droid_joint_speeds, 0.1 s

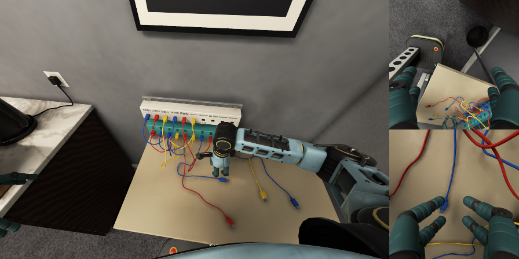R joints 44 46 -69 117 56 -92 67, 376 -152 867, 0 -1 -100, 100 -5 0, 27, tips 19 -22 131, 19 22 131, -19 22 131, -19 -22 131. L joints 74 114 -80 120 109 -79 -167, 303 439 1021, 5 -26 -96, 99 16 0, 112, tips 19 66 131, 19 -66 131, -19 -66 131, -19 66 131. Torso joints 751. Base. Camera 128 -11 1446, 63 -11 -77, -17 -99 0

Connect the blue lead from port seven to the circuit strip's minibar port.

[-0.29, 0.01, 0.06, 0.02, -0.20, 0.13, 0.81, 0.76, 0.000, 0.000, 0.000, 0.000, 0.000, 0.000, 0.000, 0.000, 0.000, 0.000, 0.000, 0.000, 0.00, 0.00, 0.00, 0.00, 0.00, 0.00, 0.00, 0.00, 0.000, 0.000, 0.000, 0.000, 0.000, 0.000, 0.000, 0.000, 0.000, 0.000, 0.000, 0.000, 0.000, 0.000, 0.000, 0.00]
